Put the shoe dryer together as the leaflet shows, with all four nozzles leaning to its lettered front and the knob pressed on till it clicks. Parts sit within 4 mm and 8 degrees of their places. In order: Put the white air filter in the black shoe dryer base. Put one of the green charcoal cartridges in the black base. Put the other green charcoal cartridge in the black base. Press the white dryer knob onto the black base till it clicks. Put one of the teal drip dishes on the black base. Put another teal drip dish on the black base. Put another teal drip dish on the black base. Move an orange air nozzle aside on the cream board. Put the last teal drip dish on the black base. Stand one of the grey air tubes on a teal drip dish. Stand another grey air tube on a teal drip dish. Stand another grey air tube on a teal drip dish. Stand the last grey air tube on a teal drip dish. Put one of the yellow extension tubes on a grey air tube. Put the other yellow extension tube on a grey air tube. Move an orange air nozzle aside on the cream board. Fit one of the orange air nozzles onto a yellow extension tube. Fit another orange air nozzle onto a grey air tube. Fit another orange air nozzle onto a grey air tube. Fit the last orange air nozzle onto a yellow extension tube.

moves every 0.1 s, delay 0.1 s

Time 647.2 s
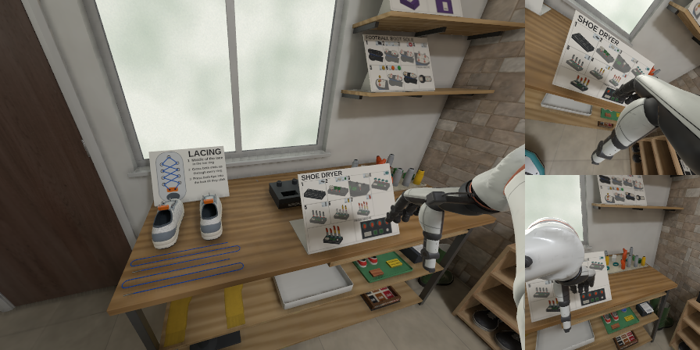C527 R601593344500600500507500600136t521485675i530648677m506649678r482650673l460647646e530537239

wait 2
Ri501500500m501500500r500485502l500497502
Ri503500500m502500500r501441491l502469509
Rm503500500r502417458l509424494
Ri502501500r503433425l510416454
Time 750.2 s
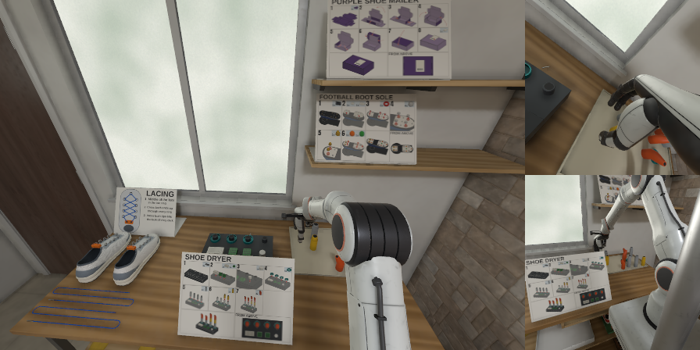C527 R551673431501600499503500600066t521523677i533610678m509610678r486557594l469555584e548555309

R531496496499490501500
R533497495500489501500
R535496495501489500500
R541495495500487500500
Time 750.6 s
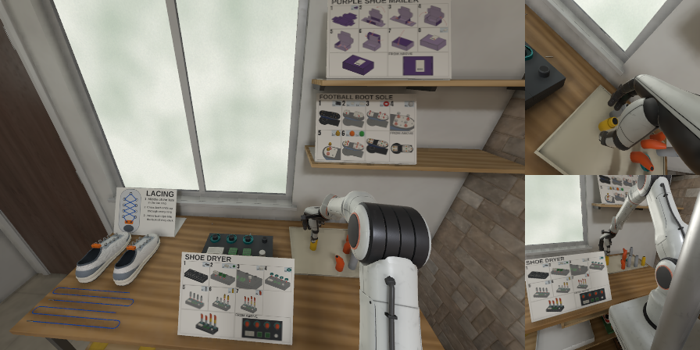C527 R565672429501600499487501599066t521523677i533610678m509610678r486557594l469555584e555556309

R550495493499484501500
R558495492500481501500
R561494492500480501500
R561495492499482501500
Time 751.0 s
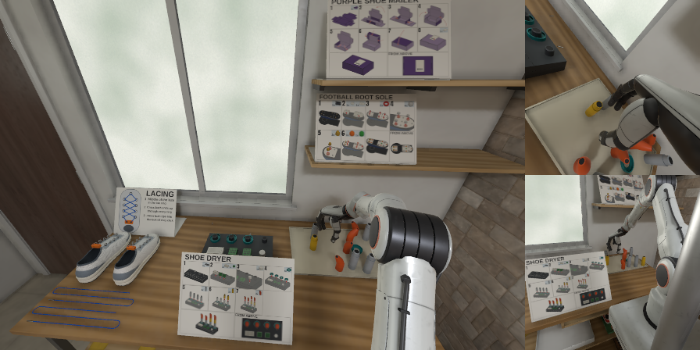C527 R590669427501600500458500591066t521523677i533610678m509610678r486557594l469555584e571563312

R559498492499486501500
R553502492499490500500
R540507493499494500500
R525512496499497500500
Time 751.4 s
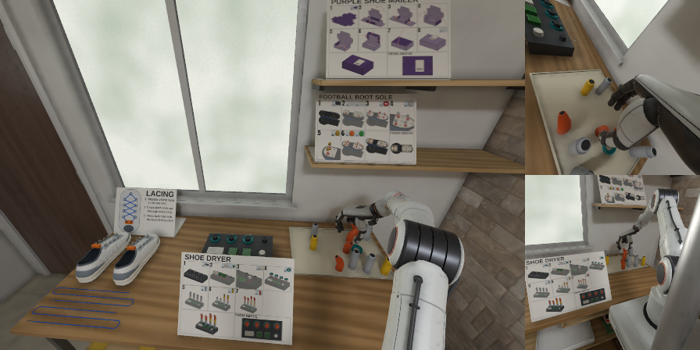C527 R612670424500600499444500583066t521523677i533610678m509610678r486557594l469555584e583575316

R513516498
R504514499
R500507498
hold
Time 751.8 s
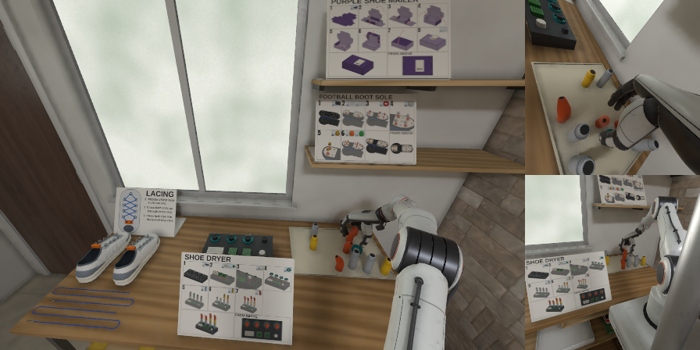C527 R615676424499600499443501582066t521523677i533610678m509610678r486557594l469555584e586579317

hold
hold
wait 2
R498499499
R497499499
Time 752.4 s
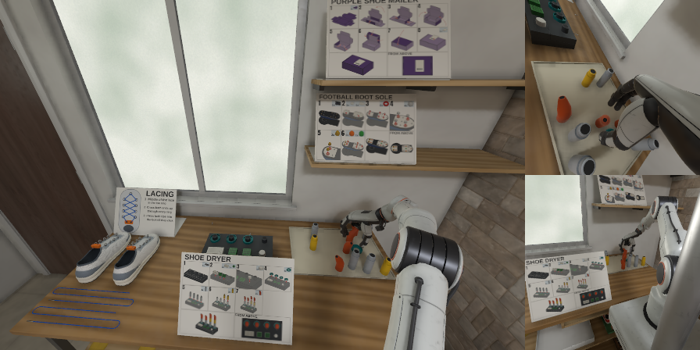C527 R615676424500600499443501582066t521523677i533610678m509610678r486557594l469555584e586579317

hold
hold
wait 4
R500508503t500501500m500499500
R500518506501501500500t501505499i500498500m500497499r500500499l501500499
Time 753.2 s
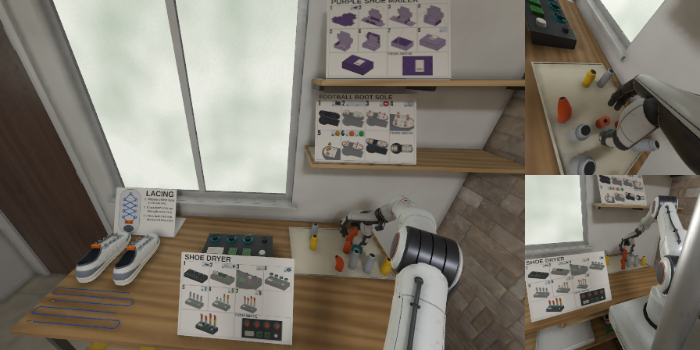C527 R615676424500600499443501582066t521523677i533610678m509610678r486557594l469555584e586578317

R500529509t500503500r500500501l501500500
R500534511t500502500r500499500
R500535511t500506499i500497499m500496499r500500498l500501499
R500531509t500501500i500499500m499500500r500500499l500500501
